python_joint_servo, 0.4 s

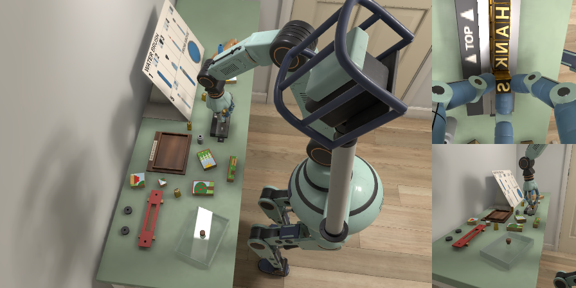R joints 12 12 117 -9 48 -167, 351 -116 63, -14 -13 -98, -94 32 10, 10, tips 0 -17 146, 13 7 146, -6 3 145. Torso joints 187. Base. Camera 90 792 1243, 17 -54 -82, -95 -30 0
arm.servo_j([0.207, 0.204, 2.035, -0.158, 0.843, -2.919])
arm.gripper.move(0.010)
arm.move_thumb(0.000, -0.017, 0.146)
arm.move_index(0.013, 0.007, 0.146)
arm.move_middle(-0.006, 0.003, 0.145)
torso.move(0.187)
base.move(0.000, 0.000, 0.000)

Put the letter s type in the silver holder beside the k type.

arm.servo_j([0.209, 0.214, 2.057, -0.163, 0.795, -2.922])
arm.gripper.move(0.000)
arm.move_thumb(0.000, -0.009, 0.142)
arm.move_index(0.005, 0.000, 0.141)
arm.move_middle(0.000, 0.000, 0.142)
